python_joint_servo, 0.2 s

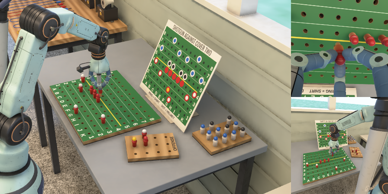R joints -45 12 105 -7 53 -33, 316 323 130, 0 5 -100, 15 99 5, 9, tips 0 -12 144, 12 6 144, -10 7 143. Torso joints 162. Base. Camera 190 -1247 1092, 17 82 -55, 98 -20 1
arm.servo_j([-0.780, 0.207, 1.828, -0.124, 0.932, -0.580])
arm.gripper.move(0.009)
arm.move_thumb(0.000, -0.012, 0.144)
arm.move_index(0.012, 0.006, 0.144)
arm.move_middle(-0.010, 0.007, 0.143)
torso.move(0.162)
base.move(0.000, 0.000, 0.000)

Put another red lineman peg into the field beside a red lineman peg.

arm.servo_j([-0.761, 0.230, 1.844, -0.098, 0.894, -0.610])
arm.gripper.move(0.013)
arm.move_thumb(0.000, 0.008, 0.131)
arm.move_index(-0.016, -0.010, 0.121)
arm.move_middle(0.016, -0.006, 0.123)
